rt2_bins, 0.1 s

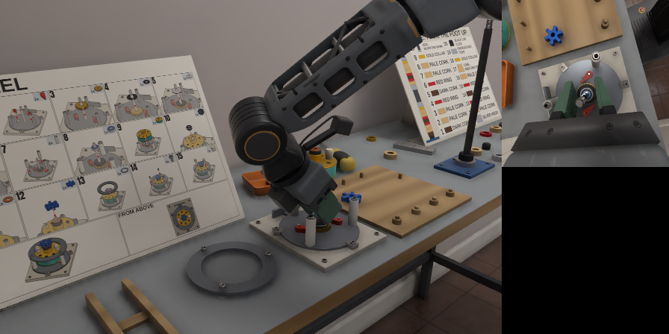R 452 263 802, -12 -63 -77, -98 18 0, 31. Base. Camera 57 778 1119, 68 -63 -36, -68 -73 -1

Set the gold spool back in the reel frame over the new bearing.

0 128 127 142 130 127 126 145 128 128 128
